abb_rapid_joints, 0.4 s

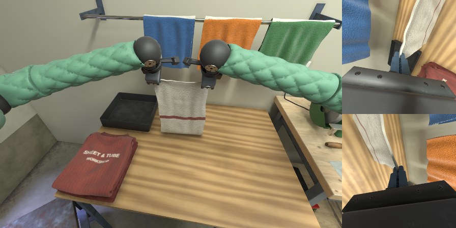R joints 79 45 -72 126 50 -99 -9, 735 -147 1165, 61 -9 -79, 78 -12 62, 3. L joints 82 39 -75 121 53 -89 -21, 765 56 1165, 61 -9 -79, -78 11 -62, 3. Torso joints 740. Base. Head 0 41. Camera 149 0 1506, 75 0 -66, 0 -100 0
T_ROB_R: MoveAbsJ [79.0,45.0,-71.8,126.1,50.4,-98.9,-9.3], vmax, fine, tool0;
T_ROB_R: g_MoveTo 2.7;
T_ROB_L: MoveAbsJ [81.7,38.7,-75.0,120.6,52.6,-88.7,-20.7], vmax, fine, tool0;
T_ROB_L: g_MoveTo 2.7;
Set_torso [739.9];
Set_base [0.0,0.0,0.0];
Set_head [0.1,41.0];

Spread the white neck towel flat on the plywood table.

T_ROB_R: MoveAbsJ [75.3,45.6,-72.9,130.3,53.0,-100.2,-5.1], vmax, fine, tool0;
T_ROB_R: g_MoveTo 0.0;
T_ROB_L: MoveAbsJ [78.3,40.2,-76.2,125.2,54.5,-90.8,-17.8], vmax, fine, tool0;
T_ROB_L: g_MoveTo 0.3;
Set_torso [741.0];
Set_base [-0.1,0.0,0.0];
Set_head [0.3,41.1];
